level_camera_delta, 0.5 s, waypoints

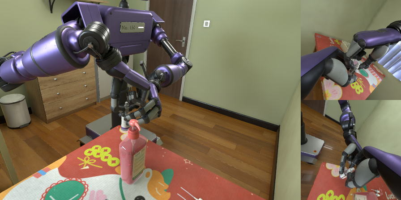R -81 378 683, -7 100 -5, 84 8 53, 4, tips 28 59 196, 32 101 198, 11 78 122, -17 73 109, -38 71 98. L -83 408 687, -73 39 -56, -61 0 79, 29, tips 27 -53 217, 41 -107 218, 11 -110 219, -18 -75 98, -39 -73 89. Camera 553, 2 42 91, 100 -6 0

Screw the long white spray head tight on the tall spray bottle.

R500500500500500500507t499496500i501505499m500500500r500500499l501500500 L501501500500500500485t502473492i498512497m499514495r500500499l501501500
